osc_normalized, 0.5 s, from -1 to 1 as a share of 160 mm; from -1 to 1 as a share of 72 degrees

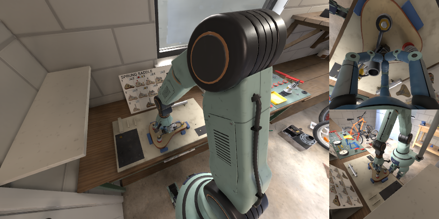R 368 56 94, 0 0 -100, 98 22 0, 8, tips 0 -12 132, 12 3 132, -9 8 132. Base. Head -22 51. Camera 43 182 709, 59 -23 -77, -37 -93 0

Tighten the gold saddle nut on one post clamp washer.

[-0.001, 0.001, -0.001, 0.000, 0.000, 0.227, 0.78, 0.000, -0.026, 0.007, 0.028, 0.023, 0.010, -0.038, 0.013, 0.010, 0.000, 0.000, 0.000, 0.000, 0.000]
